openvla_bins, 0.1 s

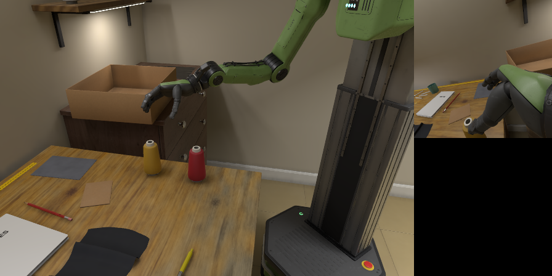R -154 -87 926, -39 86 -33, -92 -32 24, 84, tips 15 -3 124, 21 97 126, 4 96 125, -13 97 122. Camera 1322, 0 -88 -48

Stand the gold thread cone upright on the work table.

done
